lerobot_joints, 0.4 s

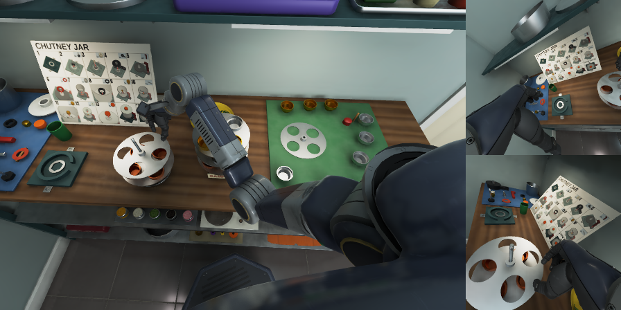R joints -22 40 7 77 14 -81 -1, 573 34 140, -11 26 -96, 91 41 0, 21, tips 15 22 124, 15 72 125, 6 43 73, -10 40 64, -22 40 58. L joints 69 88 -48 95 76 -97 19, 485 368 393, 0 0 -100, -100 0 0, 96, tips 15 12 123, 21 -106 124, 4 -106 125, -13 -107 122, -28 -104 102. Torso joints 648. Base. Head -22 57. Camera 98 -24 655, 50 -21 -84, -38 -92 0
{"right_j1.pos": -21.7, "right_j2.pos": 39.7, "right_j3.pos": 6.9, "right_j4.pos": 76.9, "right_j5.pos": 14.4, "right_j6.pos": -80.6, "right_j7.pos": -1.2, "right_grip.pos": 22, "right_thumb_x.pos": 15.1, "right_thumb_y.pos": 21.8, "right_thumb_z.pos": 124.2, "right_index_x.pos": 15.1, "right_index_y.pos": 72.0, "right_index_z.pos": 125.5, "right_middle_x.pos": 5.9, "right_middle_y.pos": 43.1, "right_middle_z.pos": 73.4, "right_ring_x.pos": -9.9, "right_ring_y.pos": 40.2, "right_ring_z.pos": 63.8, "right_little_x.pos": -21.9, "right_little_y.pos": 40.0, "right_little_z.pos": 58.2, "left_j1.pos": 68.7, "left_j2.pos": 87.6, "left_j3.pos": -48.1, "left_j4.pos": 94.6, "left_j5.pos": 75.9, "left_j6.pos": -97.4, "left_j7.pos": 18.7, "left_grip.pos": 100, "left_thumb_x.pos": 15.1, "left_thumb_y.pos": 12.0, "left_thumb_z.pos": 123.1, "left_index_x.pos": 21.1, "left_index_y.pos": -105.7, "left_index_z.pos": 124.2, "left_middle_x.pos": 4.0, "left_middle_y.pos": -106.2, "left_middle_z.pos": 125.3, "left_ring_x.pos": -12.5, "left_ring_y.pos": -106.9, "left_ring_z.pos": 121.5, "left_little_x.pos": -28.1, "left_little_y.pos": -104.4, "left_little_z.pos": 102.2, "t1.pos": 647.7, "forward.pos": 0.0, "left.pos": 0.0, "turn_left.pos": 0.0, "pan.pos": -22.5, "tilt.pos": 57.1}

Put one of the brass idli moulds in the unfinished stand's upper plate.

{"right_j1.pos": -12.5, "right_j2.pos": 40.3, "right_j3.pos": 8.9, "right_j4.pos": 74.2, "right_j5.pos": 14.6, "right_j6.pos": -80.1, "right_j7.pos": -9.1, "right_grip.pos": 44, "right_thumb_x.pos": 15.2, "right_thumb_y.pos": 7.8, "right_thumb_z.pos": 124.2, "right_index_x.pos": 15.1, "right_index_y.pos": 86.0, "right_index_z.pos": 125.5, "right_middle_x.pos": 5.8, "right_middle_y.pos": 43.4, "right_middle_z.pos": 73.8, "right_ring_x.pos": -9.9, "right_ring_y.pos": 40.2, "right_ring_z.pos": 65.8, "right_little_x.pos": -21.2, "right_little_y.pos": 38.9, "right_little_z.pos": 59.9, "left_j1.pos": 68.8, "left_j2.pos": 87.6, "left_j3.pos": -48.1, "left_j4.pos": 94.6, "left_j5.pos": 75.9, "left_j6.pos": -97.4, "left_j7.pos": 18.7, "left_grip.pos": 100, "left_thumb_x.pos": 15.1, "left_thumb_y.pos": 12.0, "left_thumb_z.pos": 123.1, "left_index_x.pos": 21.1, "left_index_y.pos": -105.7, "left_index_z.pos": 124.2, "left_middle_x.pos": 4.0, "left_middle_y.pos": -106.2, "left_middle_z.pos": 125.3, "left_ring_x.pos": -12.5, "left_ring_y.pos": -106.9, "left_ring_z.pos": 121.5, "left_little_x.pos": -28.1, "left_little_y.pos": -104.4, "left_little_z.pos": 102.2, "t1.pos": 647.7, "forward.pos": 0.0, "left.pos": 0.1, "turn_left.pos": 0.0, "pan.pos": -22.4, "tilt.pos": 57.0}
